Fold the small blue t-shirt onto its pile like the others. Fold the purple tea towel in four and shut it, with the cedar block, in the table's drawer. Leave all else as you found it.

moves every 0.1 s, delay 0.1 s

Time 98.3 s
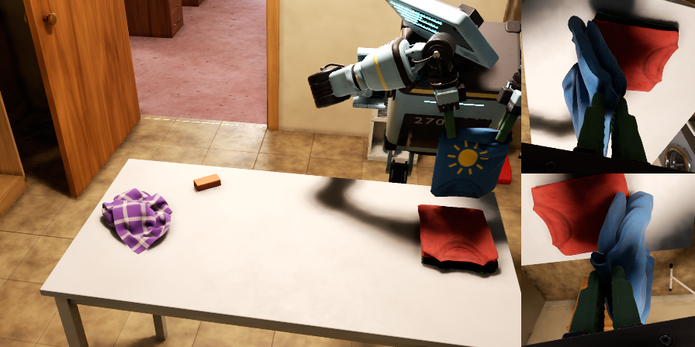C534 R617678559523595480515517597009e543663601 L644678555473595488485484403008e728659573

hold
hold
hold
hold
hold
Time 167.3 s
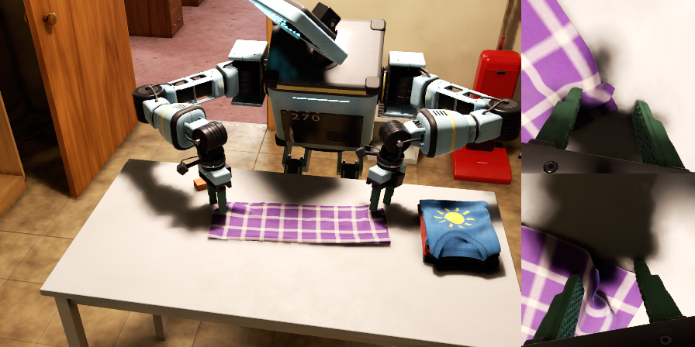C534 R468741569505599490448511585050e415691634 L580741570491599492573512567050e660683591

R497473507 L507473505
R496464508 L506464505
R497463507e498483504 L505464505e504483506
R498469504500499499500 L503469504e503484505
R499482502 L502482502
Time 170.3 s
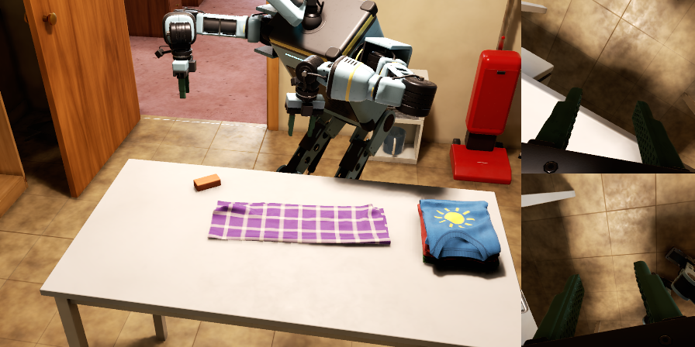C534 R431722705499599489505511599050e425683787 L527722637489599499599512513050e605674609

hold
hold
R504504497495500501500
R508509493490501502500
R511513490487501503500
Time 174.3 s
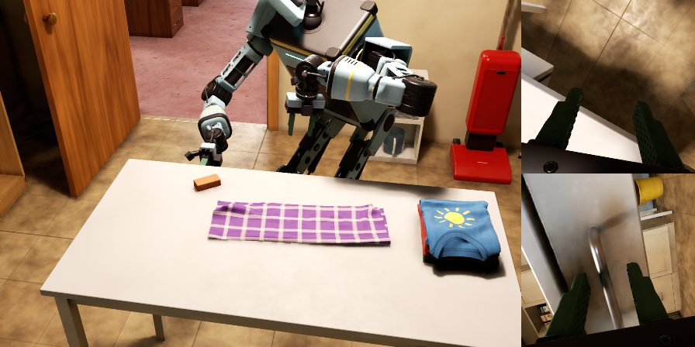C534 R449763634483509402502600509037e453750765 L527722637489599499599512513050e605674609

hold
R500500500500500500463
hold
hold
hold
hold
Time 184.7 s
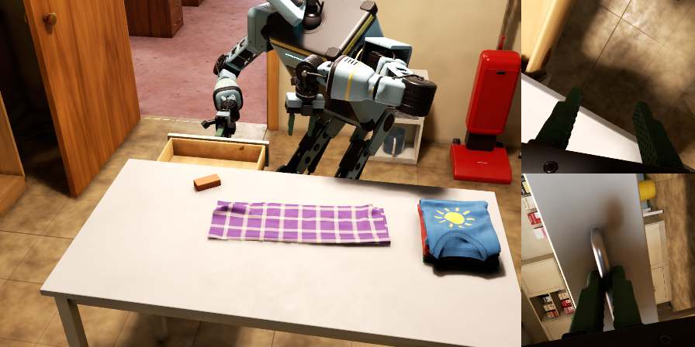C534 R458762690483509402501600509010e461746820 L527722637489599499599512513050e605674609

R505502507
R505502507
R505502507
R505502507
R505502507
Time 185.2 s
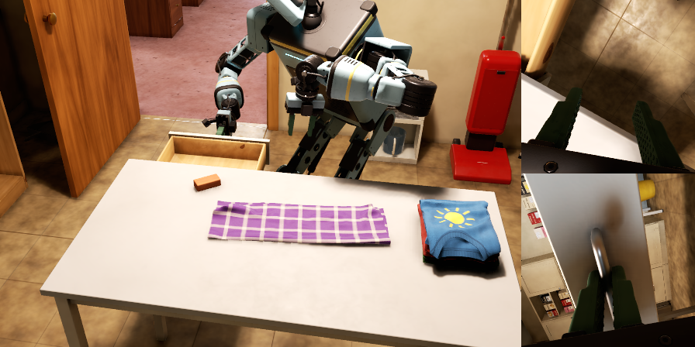C534 R459762693483509402501600509010e462745823 L527722637489599499599512513050e605674609

R505502507501498499500
R505502507
R505502507
R505502507
R505502507
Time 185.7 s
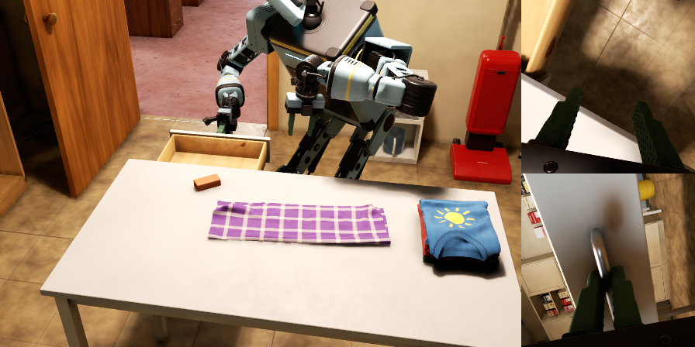C534 R459762697483509402501600509010e464744826 L527722637489599499599512513050e605674609

R505502507
R505502507
R505502507
R505502507
R505502507501498500500
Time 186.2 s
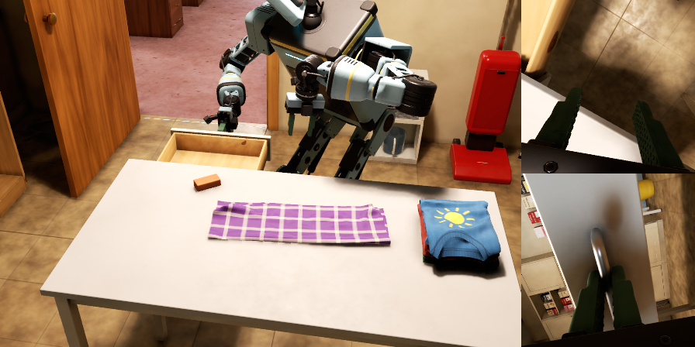C534 R460762700483510402501600509010e466743829 L527722637489599499599512513050e605674609

R505502507
R505502507
R505502506
R504502504501498499500
hold
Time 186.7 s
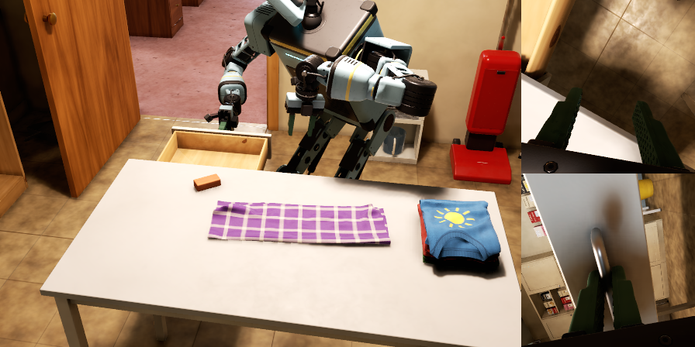C534 R460762702483510402501600510010e469742832 L527722637488599499599512513050e605674609

R504502501
hold
R504502502
R505502504
R505502506
R505502507
R505502507
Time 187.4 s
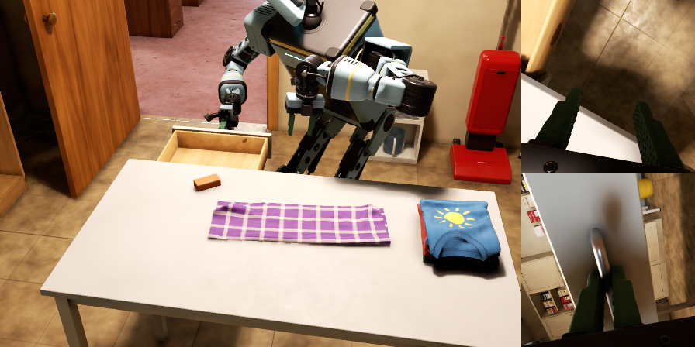C534 R460762704483510402501600510010e470742833 L527722637489599499599512513050e605674609

R505501507
R506501507
R506501507
R505501507
R505501507501498500500
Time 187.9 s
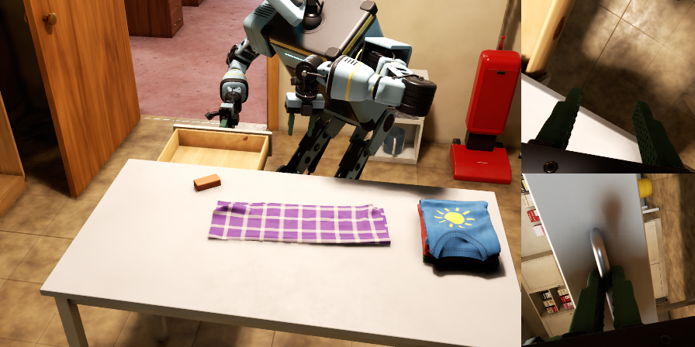C534 R461762707484510402501599510010e474741836 L527722637489599499599512513050e605674609

R505501506
R505501506
R506501507
R506501507
R505501507501498499500
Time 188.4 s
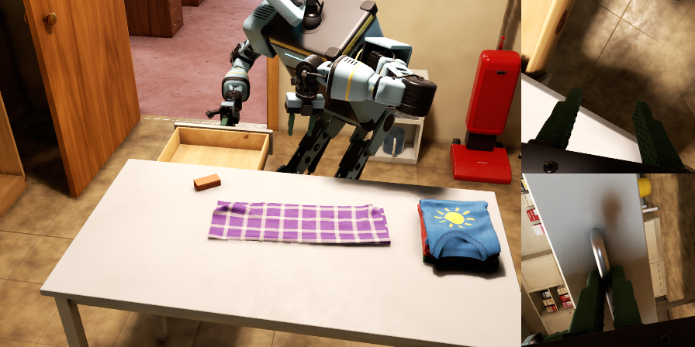C534 R461762710484510402501599510010e478741839 L527722637489599499599512513050e605674609

R505501506
R505501506
R506501507
R506501507500498499500
R506501507
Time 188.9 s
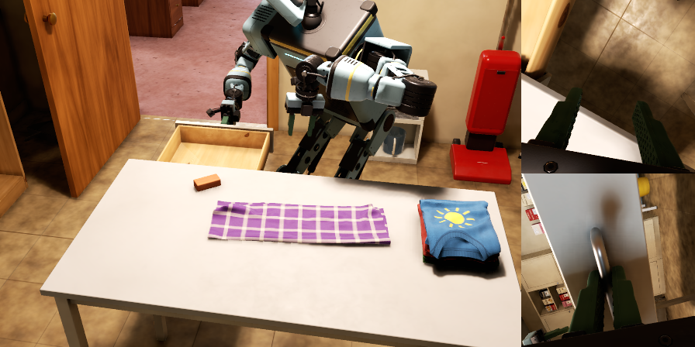C534 R462762713484511402501599511010e483741842 L527722637489599499599512513050e605674609

R501500500500500500500
hold
hold
hold
hold
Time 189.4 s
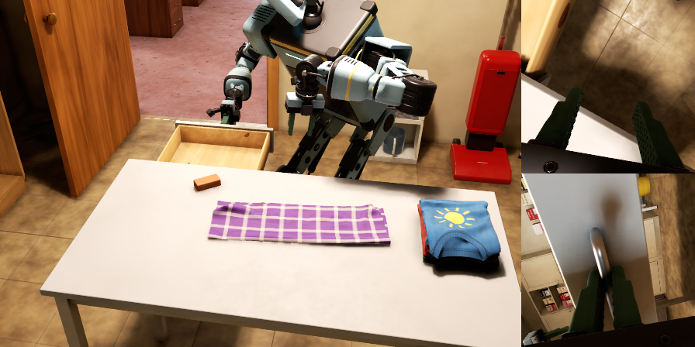C534 R462762713484511402501599511010e483741841 L527722637489599499599512513050e605674609

R500500500
hold
hold
hold
R500500500500500500535
hold
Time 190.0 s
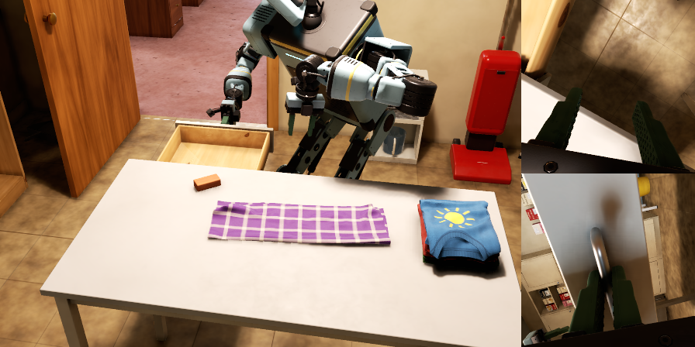C534 R462762713484511402501599511011e483741841 L527722637488599499599512513050e605674609

hold
hold
hold
hold
R501499513 L501496496500503497497
R502498524500501500500 L502492493500506494500
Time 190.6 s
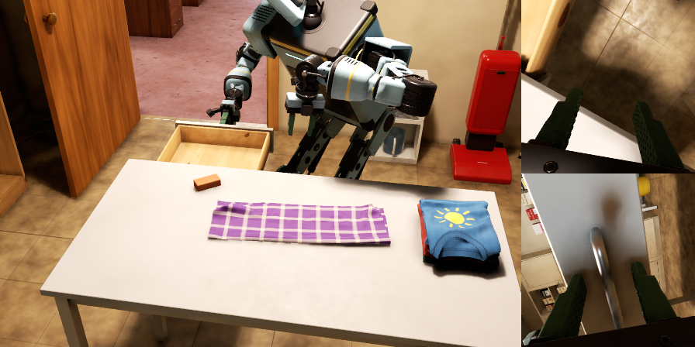C534 R462762713484511402501599511045e483741841 L527722637488599499599512513050e605674609

R502499519e531498510 L502493495500505496500
Re504496504
Re493496501
Re493497501
hold
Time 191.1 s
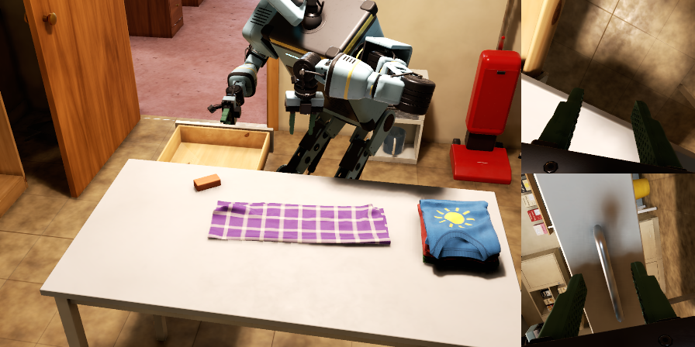C534 R462761720484511402501599511045e493740846 L528719635494600499600506507047e603673609

Re495497501
L500500500
R500501500e495497501
Re495498501
hold
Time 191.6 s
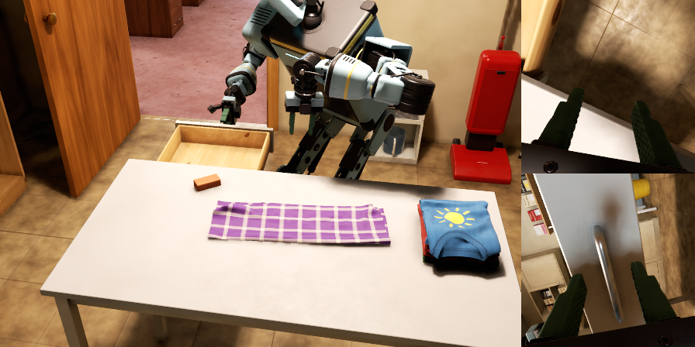C534 R462762720483511402501599510045e491738846 L528720635494600499600506507047e603673609

hold
Re496497500
hold
L500500500500501499497
R499497508 L502497496500505497500
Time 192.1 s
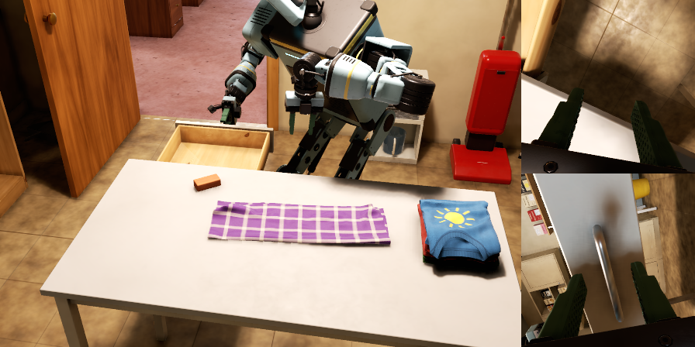C534 R462762720483511402501599510045e489737846 L528719635494600499600506507047e603673609

R496493518501501500500 L503493491500511494500
R489485518502501499500 L503492490500516495500
R480475512502500499500 L503494491500518498500
R474468505502500500500 L503496491500518500500
R472465501503500500500 L502497492500518500500
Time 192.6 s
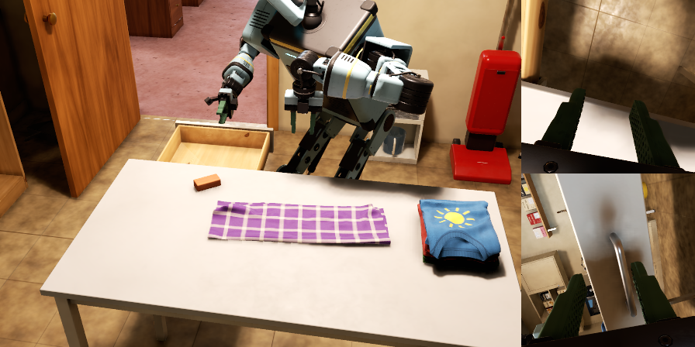C534 R457755727483513402502599513045e486727852 L529717631500600500599500484044e602673609

R475468499503500499500 L502498493500519500500
R480475497503500499500 L502498493500519500500
R485482493503501500500 L501499493500518500500e504500500
R489487490503501500500 L501500492500518500500e502498501
R490489486503500499500e479495490 L500500492499518500500
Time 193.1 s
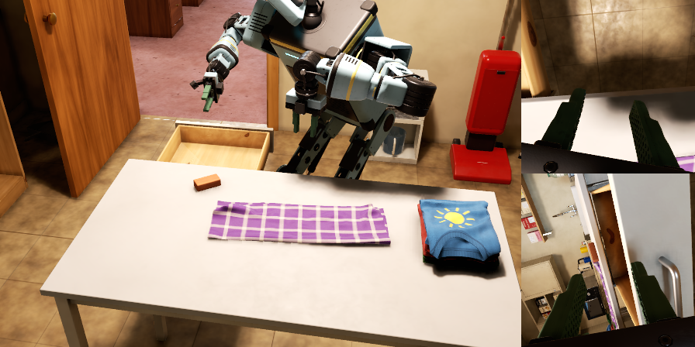C534 R445740726483520403503598519045e470712852 L530715627500600500587500451044e604674609

R492491482503500499500e476498485 L500500492499518500500
R494492478503500500500 L500500492500518500500
R495493476503500500500 L500500492500518500500
R496494478503501500500 L499500494500515500500
R497496482503501499500 L499500495500512500500
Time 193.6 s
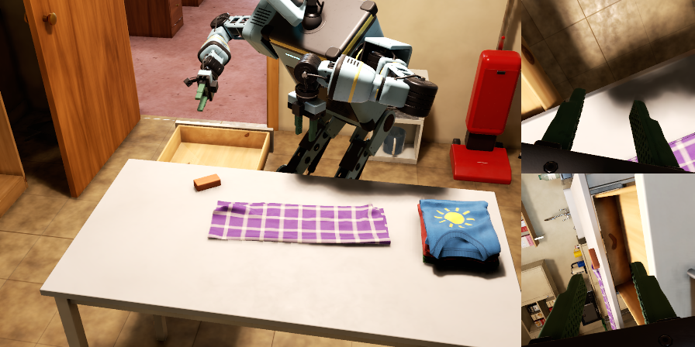C534 R441736715484525405504597525045e456710843 L530715623500600500565500424044e605675609

R498496484502500499500 L499500496500511500500
R497496484502500500500e487506484 L499500496500510500500
R498496482502501500500e489515481 L498500495500511500500
R500497480503500500500e489519479 L498500495500512500500
R500496478503500499500e489521476 L498500495500513500500
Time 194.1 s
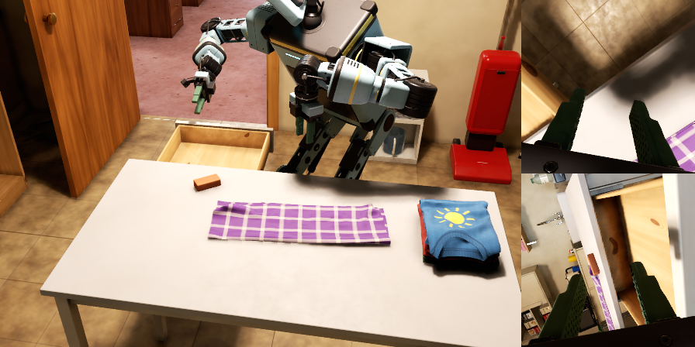C534 R440734705483530406505595529045e447712834 L530715620500600500547500412044e605676609

R501495475503500499500 L498500494500515500500
R502494472503500499500 L498500493499518500500
R503493472503500499500 L497500493499519500500
R503493475504501498500 L496500493500518500500
R504494478507504494500 L496500493501518500500
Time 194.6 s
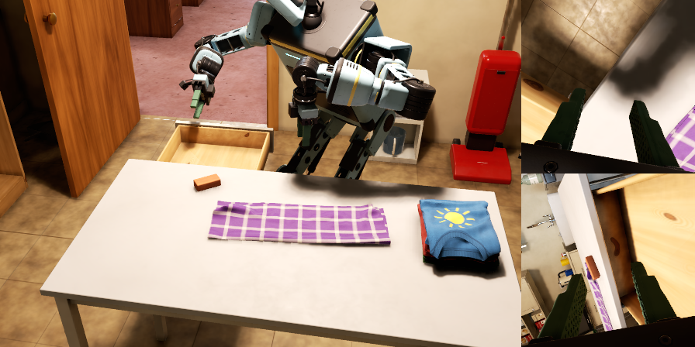C534 R441731691484536408506593535045e441725817 L529715617500600500518500402044e603677608

R505494481509507490500 L496500493502517500500
R507493482509508488500 L495500493502517500500e497499500
R508493482510508487500 L493500493502517501500
R509493483511508487500 L492500493502517501500
R510493483510509487500 L492501493502517500500
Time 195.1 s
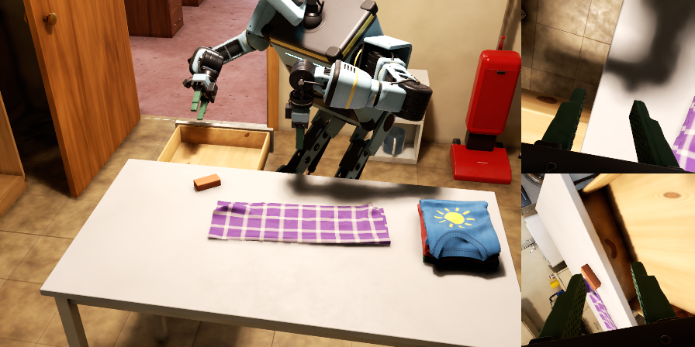C534 R444727680482553417527584547045e436730793 L526715613500600503485503401044e601677608

R511493483510509487500 L491499493502518501500
R512494484510509487500 L490499493502518501500
R513494484510509487500 L490500494502517500500
R513494483511508487500 L489501495502517500500
R514494482511508487500 L488500495502517501500
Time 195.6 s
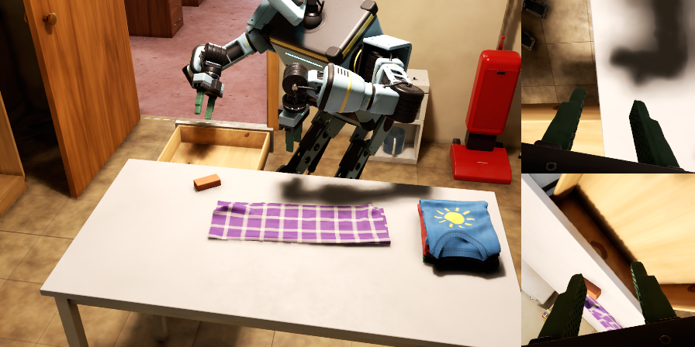C534 R450724671484572432554564555045e435728767 L521715609501600508453507412044e595678608

R515494482510509488500 L487500496502517501500
R515494482509511489500e503480465 L485500497502517502500e487498501
R517495481508513490500e499472471 L483500499502517504500e487498501
R519494481508514490500e501468471 L482500501503517504500e486500502
R521494481508514490500e504469472 L481500502503517504500
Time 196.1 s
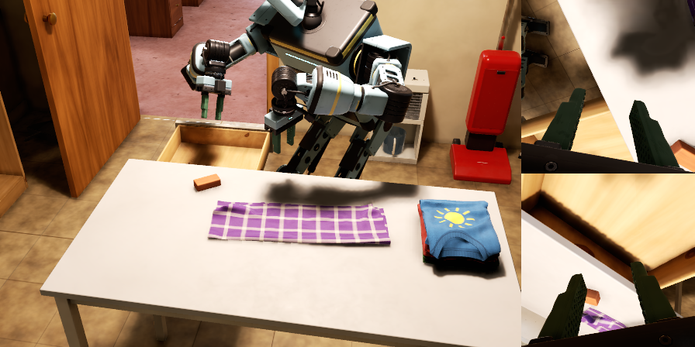C534 R459721661490586450576539552045e437718746 L513716607501599512427508432044e587678608

R522495480507513491500e507468472 L479501503502517504500
R524496480507513491500e509469474 L477501504502517505500
R526495481508514490500e512470474 L476501505503517505500
R528495481508514490500e516473473 L475501506503517504500
R529496480508513490500e519476473 L473502507502517504500
